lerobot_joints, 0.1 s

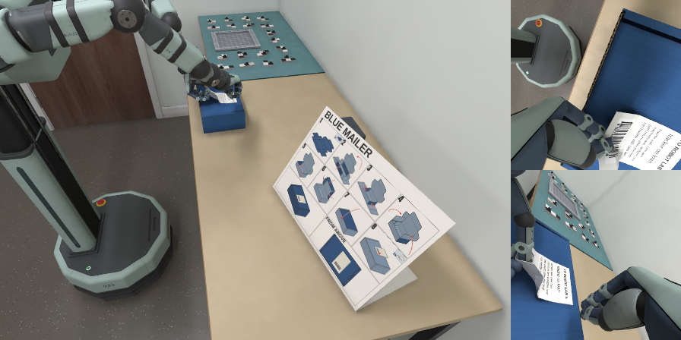R joints 103 -9 6 67 -28 6 -35, 621 25 907, 16 18 -97, 61 75 24, 0, tips 12 35 105, 18 42 106, 4 41 105, -11 42 102. L joints 96 24 54 97 38 9 148, 537 84 878, 78 -30 -55, 58 0 82, 0, tips 14 -30 104, 18 -38 104, 4 -36 103, -11 -38 102. Torso joints 802. Base. Camera 505 -952 1511, 15 69 -71, 98 -20 1
{"right_j1.pos": 102.8, "right_j2.pos": -8.7, "right_j3.pos": 5.5, "right_j4.pos": 67.2, "right_j5.pos": -27.9, "right_j6.pos": 5.7, "right_j7.pos": -34.8, "right_grip.pos": 0, "right_thumb_x.pos": 12.2, "right_thumb_y.pos": 34.7, "right_thumb_z.pos": 104.6, "right_index_x.pos": 17.9, "right_index_y.pos": 42.4, "right_index_z.pos": 105.6, "right_middle_x.pos": 3.6, "right_middle_y.pos": 40.9, "right_middle_z.pos": 105.1, "right_ring_x.pos": -10.5, "right_ring_y.pos": 42.3, "right_ring_z.pos": 102.1, "left_j1.pos": 96.4, "left_j2.pos": 24.1, "left_j3.pos": 54.1, "left_j4.pos": 96.9, "left_j5.pos": 37.5, "left_j6.pos": 8.8, "left_j7.pos": 147.6, "left_grip.pos": 0, "left_thumb_x.pos": 13.7, "left_thumb_y.pos": -30.3, "left_thumb_z.pos": 103.8, "left_index_x.pos": 18.2, "left_index_y.pos": -37.6, "left_index_z.pos": 104.0, "left_middle_x.pos": 3.8, "left_middle_y.pos": -35.7, "left_middle_z.pos": 103.3, "left_ring_x.pos": -10.7, "left_ring_y.pos": -38.4, "left_ring_z.pos": 102.3, "t1.pos": 801.6, "forward.pos": 0.0, "left.pos": 0.0, "turn_left.pos": 0.0}

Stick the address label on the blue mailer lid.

{"right_j1.pos": 99.3, "right_j2.pos": -11.9, "right_j3.pos": 7.1, "right_j4.pos": 61.4, "right_j5.pos": -24.6, "right_j6.pos": 4.7, "right_j7.pos": -32.5, "right_grip.pos": 0, "right_thumb_x.pos": 12.5, "right_thumb_y.pos": 37.8, "right_thumb_z.pos": 103.4, "right_index_x.pos": 17.1, "right_index_y.pos": 38.9, "right_index_z.pos": 104.4, "right_middle_x.pos": 4.0, "right_middle_y.pos": 40.6, "right_middle_z.pos": 104.5, "right_ring_x.pos": -10.5, "right_ring_y.pos": 43.0, "right_ring_z.pos": 102.1, "left_j1.pos": 96.4, "left_j2.pos": 24.2, "left_j3.pos": 54.1, "left_j4.pos": 96.9, "left_j5.pos": 37.5, "left_j6.pos": 8.8, "left_j7.pos": 147.6, "left_grip.pos": 0, "left_thumb_x.pos": 12.7, "left_thumb_y.pos": -53.2, "left_thumb_z.pos": 93.6, "left_index_x.pos": 15.5, "left_index_y.pos": -25.1, "left_index_z.pos": 97.4, "left_middle_x.pos": 4.9, "left_middle_y.pos": -24.8, "left_middle_z.pos": 95.3, "left_ring_x.pos": -10.7, "left_ring_y.pos": -38.6, "left_ring_z.pos": 102.3, "t1.pos": 801.6, "forward.pos": 0.1, "left.pos": -0.1, "turn_left.pos": 0.0}
